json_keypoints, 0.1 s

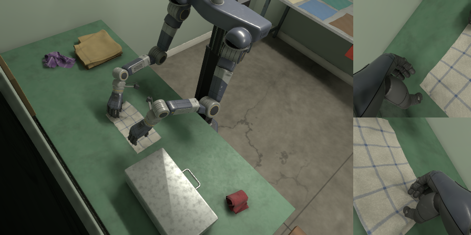R 585 -88 815, 0 0 -100, 78 62 -1, 28, tips 15 25 124, 21 69 125, 4 69 125, -13 69 122, -28 71 109. L 611 168 913, -8 3 -100, -94 33 8, 45, tips 14 -17 124, 21 -77 125, 4 -77 125, -13 -77 122, -28 -79 110. Base. Camera 986 754 2041, -43 -41 -80, -77 63 10
{"right": {"points": [585.3, -87.3, 935.3, 565.9, -102.9, 815.5, 603.9, -72.8, 815.2], "thumb": [14.7, 25.3, 124.2], "index": [21.1, 68.6, 125.4], "middle": [3.7, 68.9, 125.3], "ring": [-12.7, 69.3, 121.9], "little": [-27.6, 71.2, 109.0]}, "left": {"points": [620.1, 165.0, 1032.9, 579.8, 179.2, 916.1, 641.2, 157.7, 910.6], "thumb": [14.4, -16.8, 124.2], "index": [21.1, -77.0, 124.9], "middle": [3.5, -77.2, 125.3], "ring": [-12.7, -77.3, 121.6], "little": [-27.6, -79.1, 109.5]}, "base": [0.0, 0.0, 0.000]}

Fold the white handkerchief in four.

{"right": {"points": [583.8, -89.0, 933.1, 560.1, -107.8, 813.4, 606.0, -71.5, 812.9], "thumb": [15.2, 19.2, 124.2], "index": [21.1, 74.0, 125.3], "middle": [4.2, 73.8, 125.3], "ring": [-12.7, 72.3, 121.9], "little": [-27.7, 73.4, 109.0]}, "left": {"points": [620.3, 164.7, 1032.9, 580.0, 178.9, 916.1, 641.4, 157.5, 910.6], "thumb": [14.5, -16.6, 124.2], "index": [21.1, -77.1, 124.9], "middle": [3.6, -77.3, 125.3], "ring": [-12.7, -77.5, 121.6], "little": [-27.6, -79.4, 109.5]}, "base": [0.0, -0.2, 0.000]}
